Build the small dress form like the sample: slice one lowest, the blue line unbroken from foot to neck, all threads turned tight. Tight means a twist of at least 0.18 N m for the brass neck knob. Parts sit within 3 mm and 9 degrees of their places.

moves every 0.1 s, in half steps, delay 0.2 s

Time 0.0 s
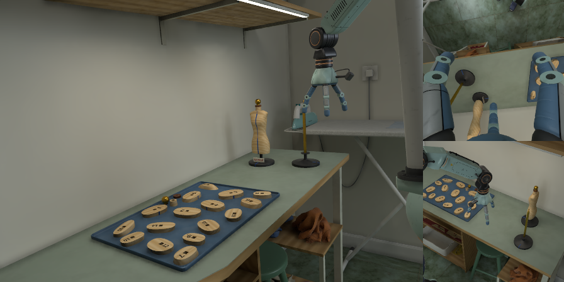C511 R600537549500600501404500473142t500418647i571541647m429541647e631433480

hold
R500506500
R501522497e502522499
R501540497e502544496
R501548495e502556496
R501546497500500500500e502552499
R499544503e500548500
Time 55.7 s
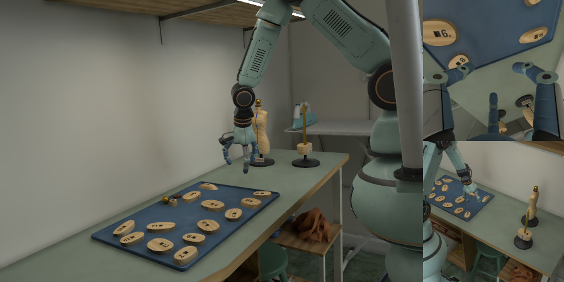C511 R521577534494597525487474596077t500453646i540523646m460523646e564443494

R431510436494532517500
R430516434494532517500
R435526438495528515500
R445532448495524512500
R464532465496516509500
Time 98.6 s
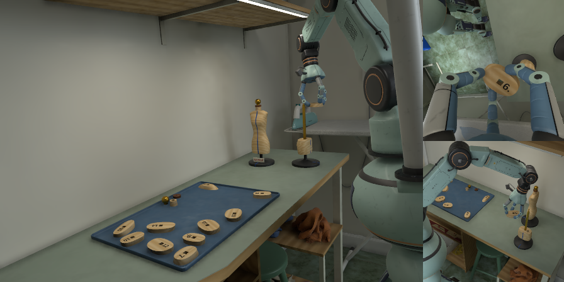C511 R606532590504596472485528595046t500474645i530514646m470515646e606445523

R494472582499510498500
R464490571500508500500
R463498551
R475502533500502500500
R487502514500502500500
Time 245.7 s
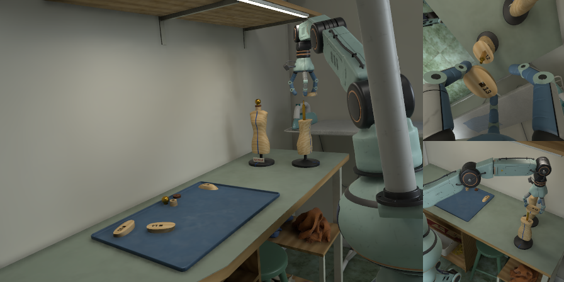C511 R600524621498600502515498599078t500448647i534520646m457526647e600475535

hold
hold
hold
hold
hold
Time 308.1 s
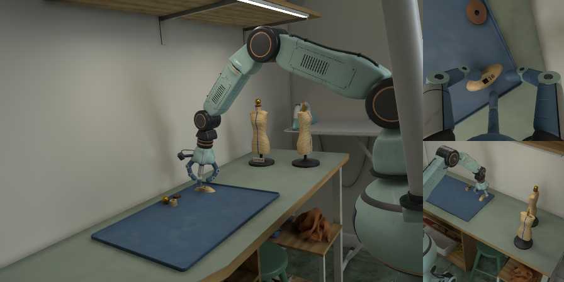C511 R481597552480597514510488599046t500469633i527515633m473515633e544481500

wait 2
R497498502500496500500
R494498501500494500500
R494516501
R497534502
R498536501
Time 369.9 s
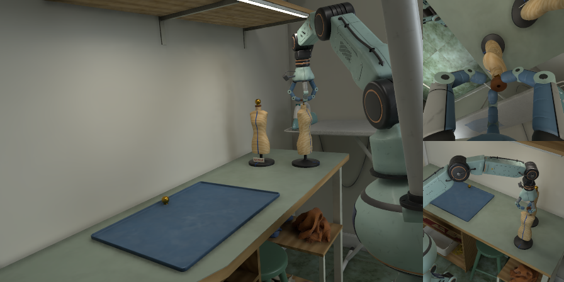C511 R598534611502600506512494599030t500478631i521511632m479511632e600466521

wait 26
R500508500
R500516500
R500518500
R500512500
R500506500t500497501i499501499m501501499
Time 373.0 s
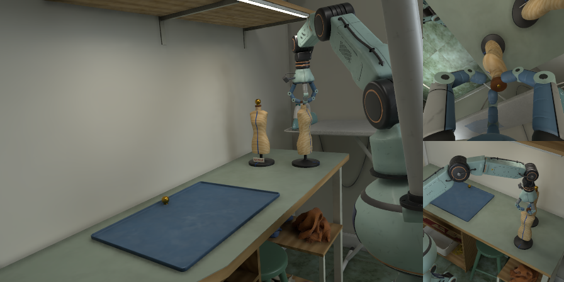C511 R598536611502600506513494599030t500478631i521511632m479511632e600466521

R499502498t500493501i504503500m496504500
Rt500491502i506505501m493505501
Rt500493501i506505501m493505501
hold
Rm498501500
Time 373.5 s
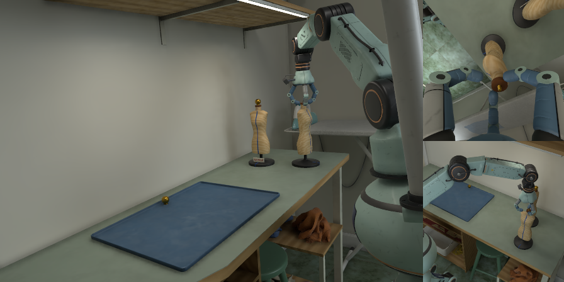C511 R598537611502600506512494599041t500471632i525514632m475514632e600466521

Ri501500500
R502500499
hold
hold
hold
R500488500
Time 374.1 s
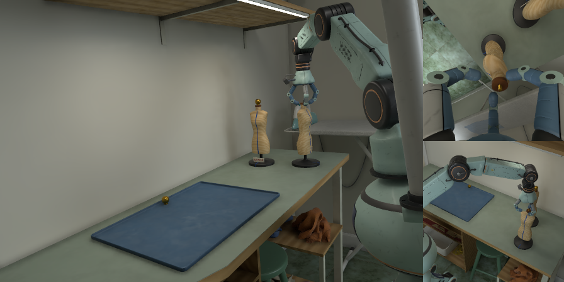C511 R598537611502600506512494599048t500468633i528516633m472516632e600466521

R498474497
R488462479500496500500
R475462457500490500500t500504500i496498500m504498500
R459490432500476500500
R446522413499464498500i496498500m504498500
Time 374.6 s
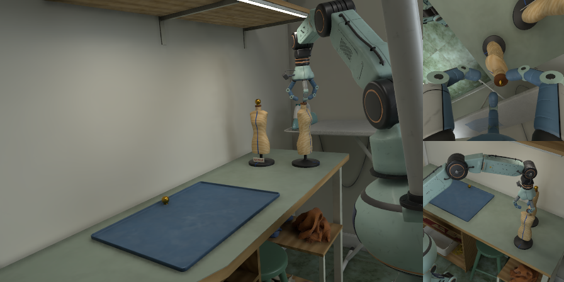C511 R596531608501600506510494599048t500468633i528516633m472516632e599464519

R438542411499458498500t500502500i499500500m501500500
R435548418499454498500t500504499i497498499m503498499
R432552421497450499500t500501500i500499500m500500501
R429552423498448501500t500502499i497498499m503498499
R423550429500446500500t500503499i496498498m504497498
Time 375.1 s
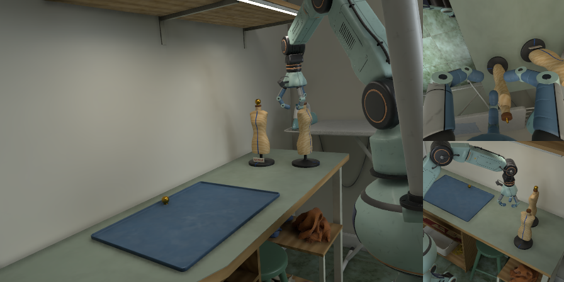C511 R580540585501600507473494596037t500474632i523513632m477514632e592449501

R417548435499444498500t500501500i499500500m502499499
R414546443499444498500t500502500i497498499m503498499
R414544450500444500500t500498501i502501501m498501501
R411540454500444500500
R412536458500444500500
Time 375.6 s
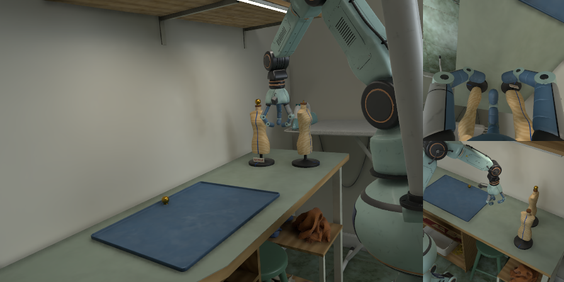C511 R558553567499600507428494569031t500476632i520512631m480511631e585446493

R412534463500444500500i501501501m499501501
R409532466502444499500
R409530469502444499500
R409526469503444501500
R410524471503444501500
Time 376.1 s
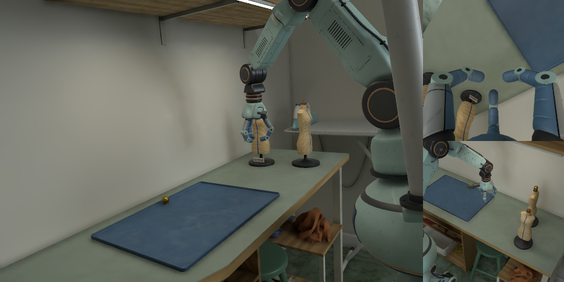C511 R533563556497600507403496522036t500474632i522513632m478513632e574449493

R410524471503442501500
R407524470502442499500
R407522470502444499500
R408518467504444500500
R407516466504444500500
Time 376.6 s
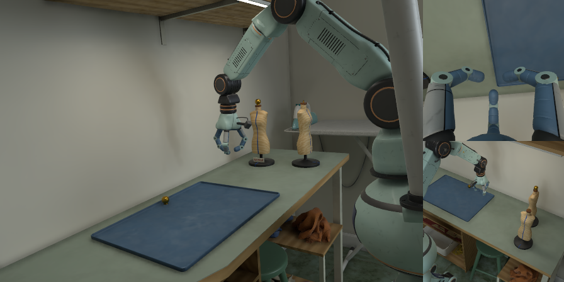C511 R508570548495600506405497468036t500474632i522513633m478513632e562456493

R405516462504444500500
R406518461504444500500
R405518458504444500500
R403520454504444500500
R402524450504444500500
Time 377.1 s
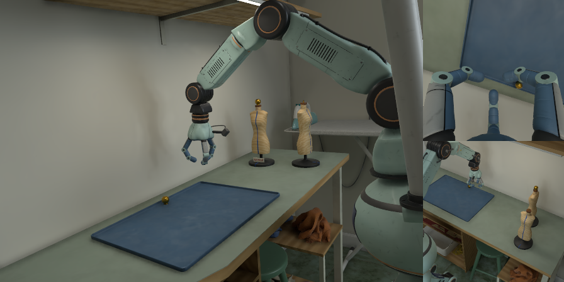C511 R482574537493599507436501423036t500474632i522513633m478513632e549466491

R406532448504446500500
R415542452504452500500
R431548459504460500500
R456540475503472501500
R476530486501484502500
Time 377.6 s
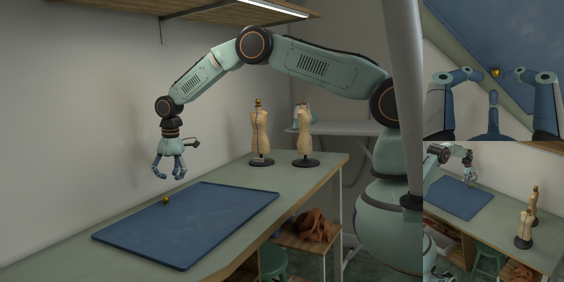C511 R456583524491599507481505402036t500474632i522513633m478513632e534482486

R492516493501494502500
R499504498501498502500
hold
hold
R495522507
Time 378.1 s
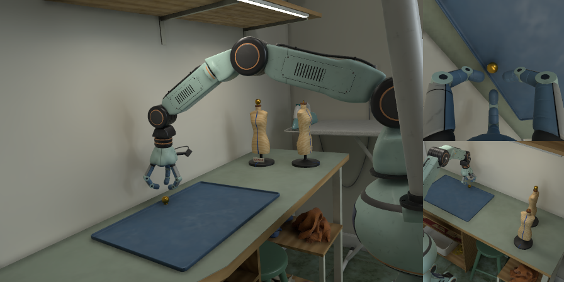C511 R452589521490599507492507401036t500474632i522513633m478513632e530489485

R489546513
R492552509
R498544504
R500534500
R500524500
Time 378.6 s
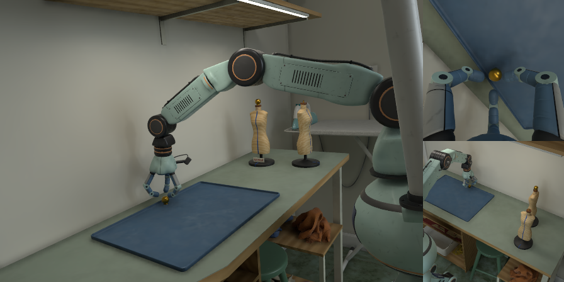C511 R450598523490599507492506401036t500474632i522513633m478513632e528496486

R500514500
R500506500
R500502500
Rt500506500i496497500m504498500
hold
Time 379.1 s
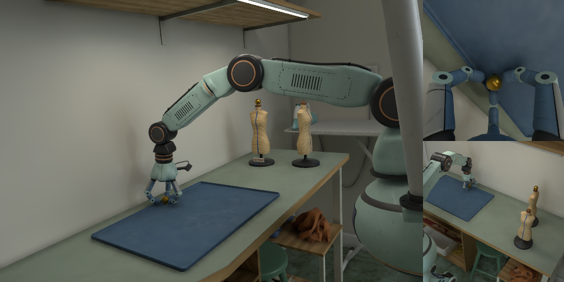C511 R450602523489599507492507401036t500474632i522513633m478513632e527500486

Ri496497500m504497500
Rt500503500i496498500m504497500
Rt500502500i495498500m504497500
Rt500503500i499500500m504498500
Rt500499499i498499499m501500499
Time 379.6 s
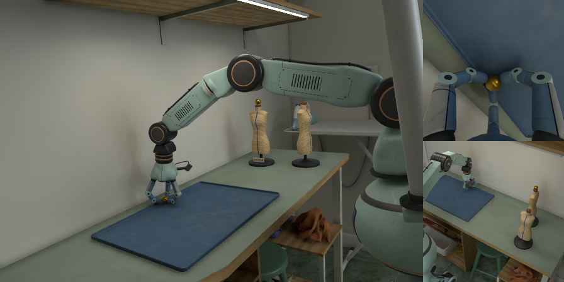C511 R450602523489599507492507401024t500480633i518510633m482510633e527500486

Rt500501498i496497497m504498497
Rt500503497i493495495m506497495
Rt500503498i495497496m505498497
Ri495498497
hold
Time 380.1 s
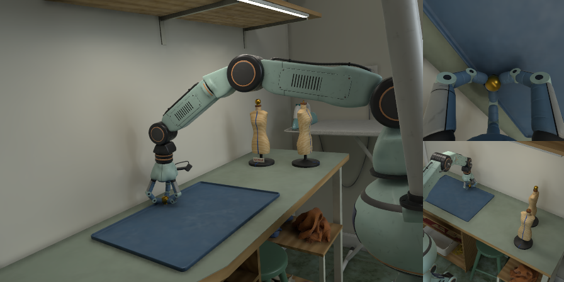C511 R450602523489599507492507401022t500480632i517509632m484509632e527500486

Rm504498498
Ri496497498
Rm505498498
R500496500i495497497m505498497
R500484500t500503499
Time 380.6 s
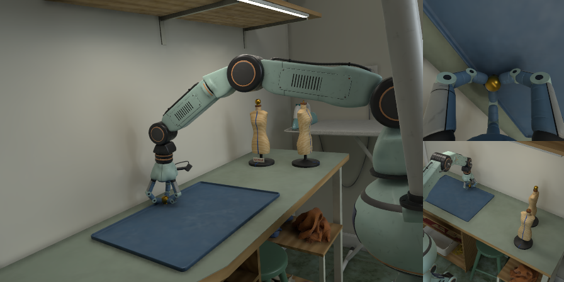C511 R450602523489599507492507401022t500480632i517509632m484509632e527500486

R504468502
R520446511i495497497
R540432526500502500500
R562436540t500504498i494496497m506497497
R579450549499502498500
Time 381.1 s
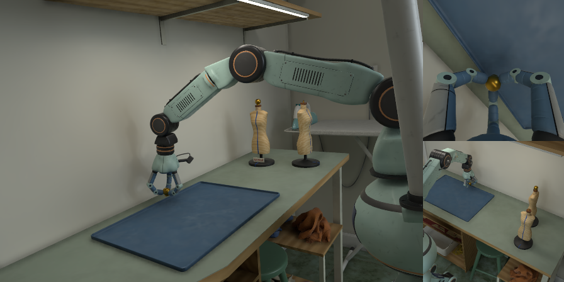C511 R452596524489599508492507401022t500481632i517509632m484509632e529494487

R586458554499504498500
R587464556i494496496
R590468557499504498500
R591468559
R589470555500504500500
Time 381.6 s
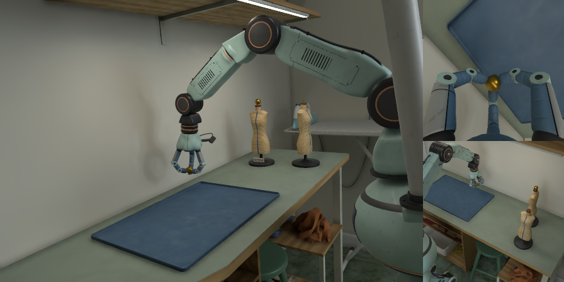C511 R475581539489599508489506401021t500481632i517509632m484508632e542475492

R587470556500504500500
R588468558499504498500
R590466557501504497500
R587464556502506499500
R586462554
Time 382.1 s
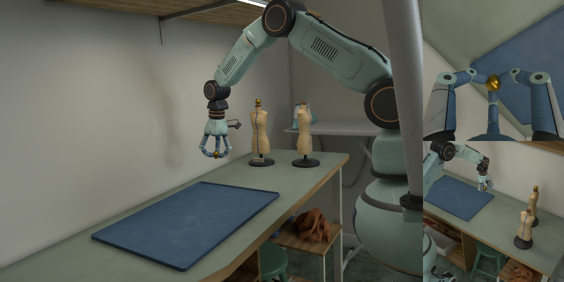C511 R500572555490599508485506401021t500481632i517509632m484508632e556464497

R586458554499504498500
R585458553499506498500
R584454554
R583452552500504500500
R584450554500506500500
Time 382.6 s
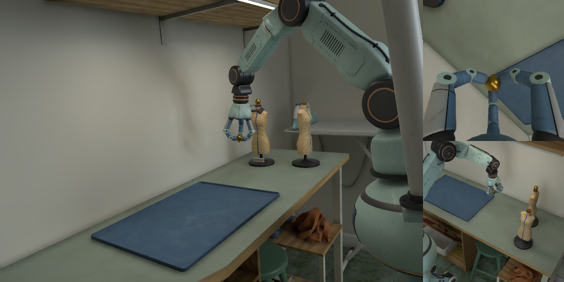C511 R524561570490599508480506402021t500481632i517509632m484508632e569457500

R584450554
R583450552501504497500
R583448552499504498500
R583450552500504500500
R584450554500504500500
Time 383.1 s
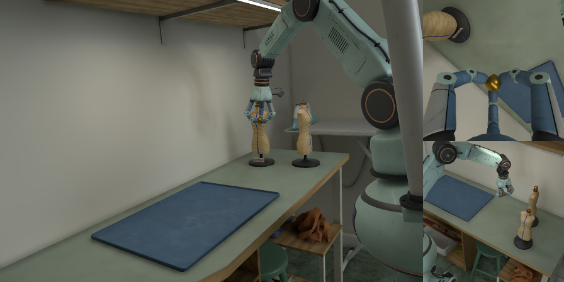C511 R547547585491599509476506403021t500481632i517509632m484508632e580454503

R584452554500504500500
R584456554502504499500
R584458554502504499500
R585460553500504500500
R580468551499504498500
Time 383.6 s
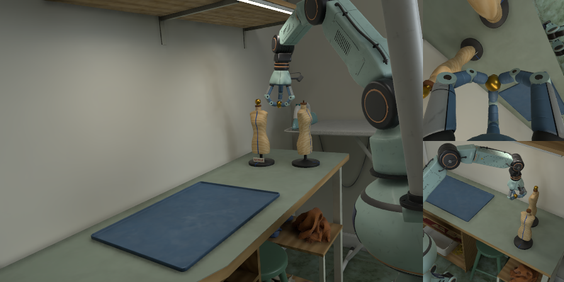C511 R570534600491599509473507404021t500481632i517509632m484508632e589456509

R572474546
R551484533502502499500
R530492520
R514496508
hold
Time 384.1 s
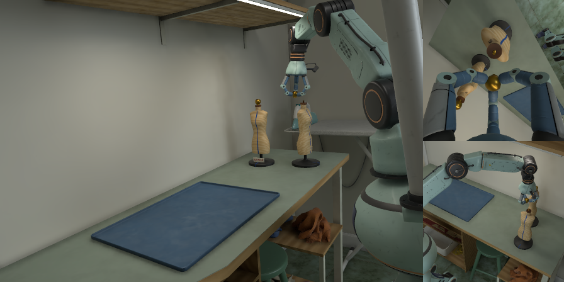C511 R589527611491599510470506405021t500481632i517509632m484508632e598463518

hold
Rm505496497
R503500501
R526504506
R547508510
R542510508
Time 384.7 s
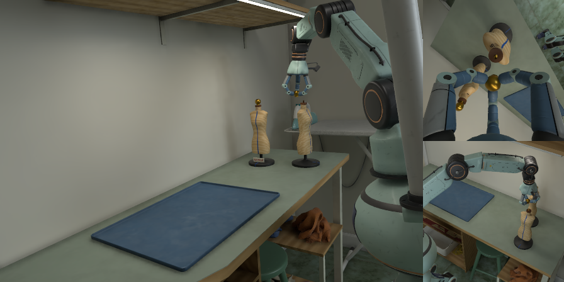C511 R591527612491599510470507405021t500481632i516509632m484508632e599464519

R522510506
R508510502
R502512499
R500510500
R500508500
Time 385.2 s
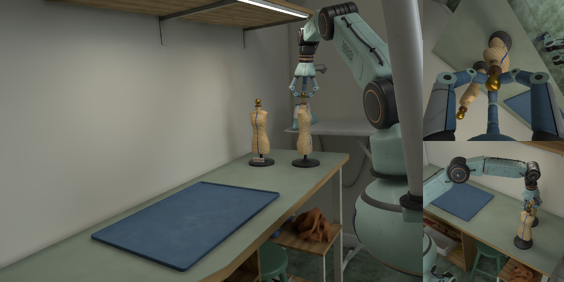C511 R598530614491599510470507405021t500481632i516509632m484508632e603466521

R500508500t500504497i495496497
R500506500
R500504500
R500502500
hold
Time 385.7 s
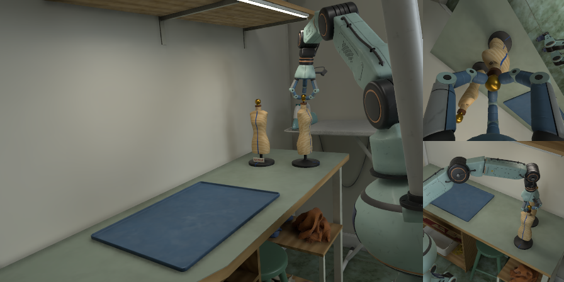C511 R598532614491599510470507405021t500481632i516509632m484508632e603466521

hold
R500500500
R500502500t500503498i497497498m505498497
Rt500501499i499499499m502499499
Rt500499500i501500500m499500500
Rt500497500i502502500m497501500
Rt500496500i503502500m496502500
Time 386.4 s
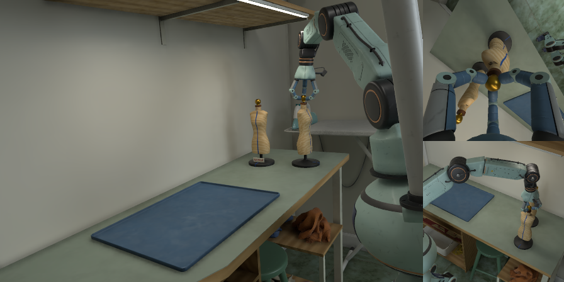C511 R598532614491599510470507405022t500480632i517509632m484508632e603466521

hold
hold
Ri501501500m499502500
R500500500497500499500t500499501i501501500
R498500501488500491500
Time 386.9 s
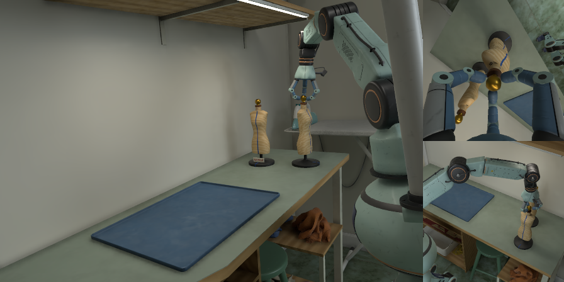C511 R598532614491599510470507405030t500476632i520511632m480510632e603466521

R499502503481500483500
R499502503486500487500
hold
hold
Rt500506500i496498500m504498500
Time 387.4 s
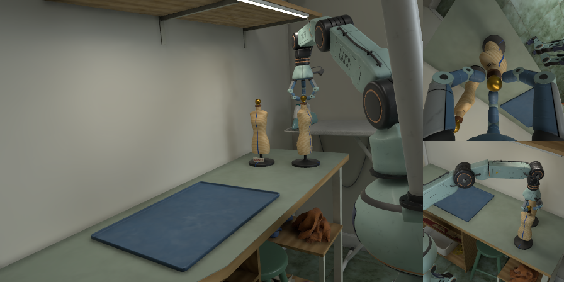C511 R598532614500600500471500404032t500475633i521512632m479512632e601475527

hold
Ri496498500
Rt500503500i496498500m504498500
Rt500503500i500500501m500500501
Rt500500499i498499499m502499499
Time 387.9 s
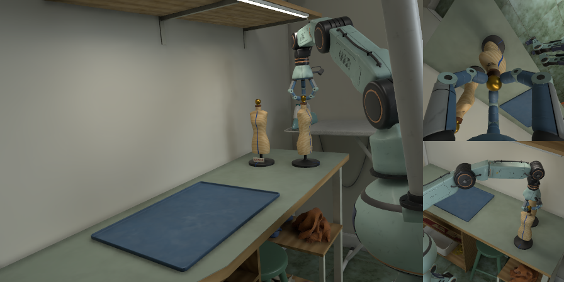C511 R598532614500600500471500404024t500481633i517510633m483510633e601475527

Rt500501498i495497497m505497497
Rt500503497i492496495m508496495
Ri493496495m507496495
R500502500i494497496m506497496
R500502500500508500500
R500502500500546500500
R500502500500586500500
R500500500500604500500
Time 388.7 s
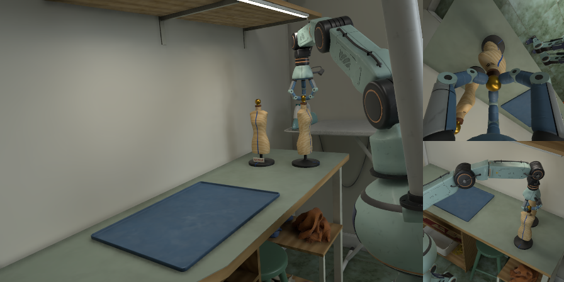C511 R598532614500600500464500407021t500481632i516509632m484509632e601475527

R500500500499608498500
R500502500499608498500
R500502500502608499500
R500500500502610499500
R500500500500608500500
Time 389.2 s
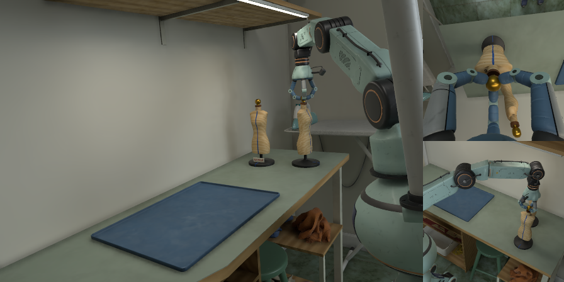C511 R598533614500600500402500478021t500481632i516509632m484509631e601475527

R500500500500608500500
R500500500500608500500
R498500501500608500500
R500500500500608500500
R500500500500608500500
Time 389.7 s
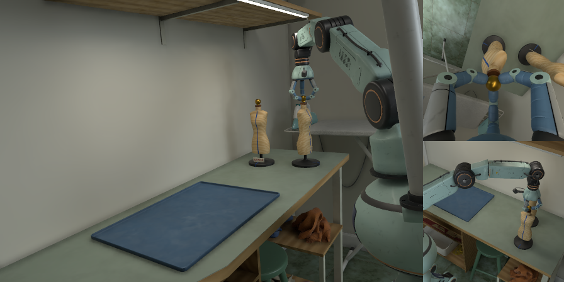C511 R598533614500600500431500572021t500481632i516509632m484509631e601475527

R500500500500608500500
R498500501500608500500m505496497
R498500501499608498500
R500500500499606498500
R500500500502608499500
